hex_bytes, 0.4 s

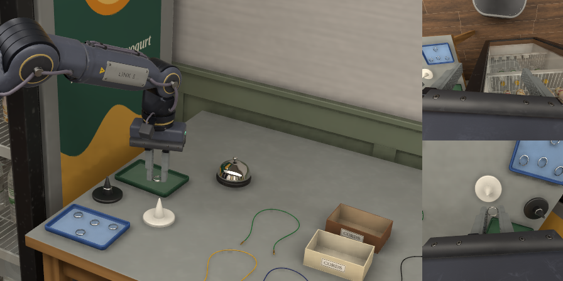R -74 747 1310, 0 100 0, -99 0 12, 20. L -490 532 1338, 0 100 0, -80 0 60, 110. Camera 846, 2 45 89, 100 -5 0

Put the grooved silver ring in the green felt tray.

4A99AA6B0800800800FFF800800800800800800000
